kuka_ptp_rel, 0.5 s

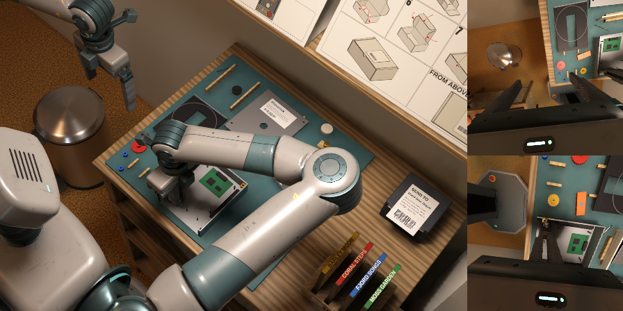R joints 103 16 -103 132 94 -75 24, 384 -16 50, 0 0 -100, 100 0 0, 10. L joints 108 54 -86 130 -70 97 -102, 436 250 185, -1 -1 -100, 0 -100 1, 128. Torso joints 571. Base. Camera -27 -510 1331, 40 32 -86, 67 -74 3

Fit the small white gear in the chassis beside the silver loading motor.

R: PTP_REL {A1 -0.63, A2 -0.15, A3 -0.54, A4 -0.28, A5 -0.89, A6 0.17, A7 -0.01}
R: GRIP(0.0)
